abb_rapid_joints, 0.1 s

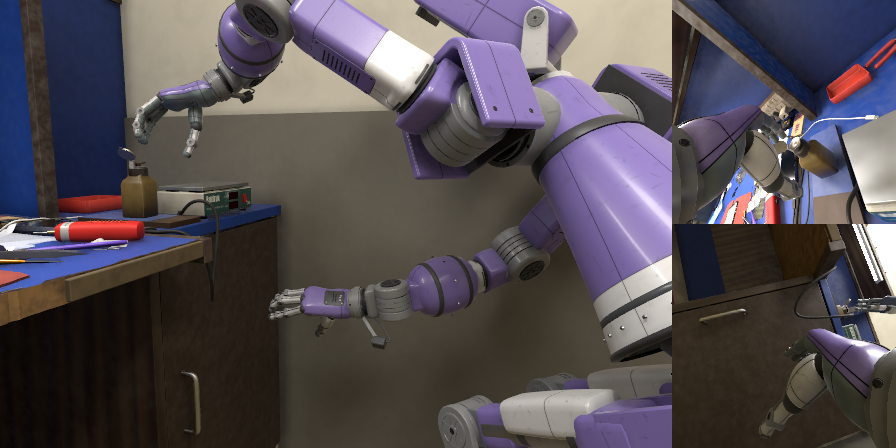R joints 75 -9 -89 68 -53 -33 53, 490 306 132, 76 27 -59, 7 87 49, 96, tips 15 -12 123, 21 104 125, 4 107 125, -13 107 122. L joints 14 130 19 89 70 -81 82, 565 546 510, -9 37 -92, -44 -85 -30, 73, tips 15 -2 125, 21 -91 125, 4 -91 125, -12 -91 122. Torso joints 175. Camera -426 656 492, 89 -43 -15, -44 -90 0
T_ROB_R: MoveAbsJ [75.2,-8.7,-89.3,67.9,-53.3,-33.0,53.1], vmax, fine, tool0;
T_ROB_R: g_MoveTo 96.0;
T_ROB_R: Set_thumb [15.1,-12.2,123.0];
T_ROB_R: Set_index [21.2,104.1,124.8];
T_ROB_R: Set_middle [4.0,106.5,125.4];
T_ROB_R: Set_ring [-12.6,106.9,121.8];
T_ROB_L: MoveAbsJ [13.7,130.5,18.5,88.9,69.6,-81.3,82.0], vmax, fine, tool0;
T_ROB_L: g_MoveTo 73.4;
T_ROB_L: Set_thumb [14.5,-2.3,124.6];
T_ROB_L: Set_index [21.0,-90.6,125.4];
T_ROB_L: Set_middle [4.1,-90.9,125.5];
T_ROB_L: Set_ring [-12.5,-91.2,122.1];
Set_torso [174.9];

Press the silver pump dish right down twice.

T_ROB_R: MoveAbsJ [75.2,-8.8,-89.3,67.9,-53.4,-33.0,53.1], vmax, fine, tool0;
T_ROB_R: Set_thumb [14.9,-12.0,123.1];
T_ROB_R: Set_index [20.5,106.6,123.8];
T_ROB_R: Set_middle [4.1,106.3,125.5];
T_ROB_R: Set_ring [-12.3,107.3,121.0];
T_ROB_L: MoveAbsJ [12.6,128.2,21.0,77.3,71.1,-73.8,73.3], vmax, fine, tool0;
T_ROB_L: g_MoveTo 73.2;
T_ROB_L: Set_thumb [14.6,-2.4,124.6];
T_ROB_L: Set_index [21.0,-90.1,125.4];
T_ROB_L: Set_middle [4.1,-91.1,125.5];
T_ROB_L: Set_ring [-12.5,-90.6,122.0];
